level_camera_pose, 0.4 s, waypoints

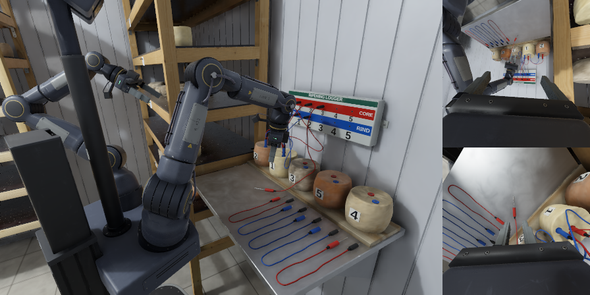R 184 362 813, -11 99 12, 31 -8 95, 26. L -268 112 861, 82 58 -5, 6 0 100, 110. Base. Camera 1404, -2 36 93, 100 5 0
R546590453489599512531492595026 L433528465582558495506500600110 B500500500

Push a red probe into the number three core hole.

R545614455478597512542499591026
